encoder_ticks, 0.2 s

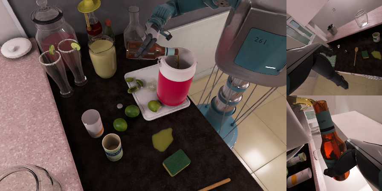R joints -32 44 47 134 49 -28 -16, 414 -462 290, 78 -29 -56, 63 38 68, 46, tips 15 9 125, 20 67 125, 5 73 125. L joints 139 3 -75 64 -88 108 -117, 410 -11 595, 0 0 -100, -100 0 0, 96, tips 15 12 123, 21 -106 124, 4 -106 125. Torso joints 428. Camera 924 -229 808, -54 -22 -81, -40 91 2
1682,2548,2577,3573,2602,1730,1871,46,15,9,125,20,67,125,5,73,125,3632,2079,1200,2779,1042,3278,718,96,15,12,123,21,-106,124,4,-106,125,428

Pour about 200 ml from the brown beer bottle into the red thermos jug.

1682,2545,2579,3578,2597,1734,1866,32,17,28,124,20,53,121,4,65,123,3632,2079,1200,2780,1042,3278,719,96,15,12,123,21,-106,124,4,-106,125,428
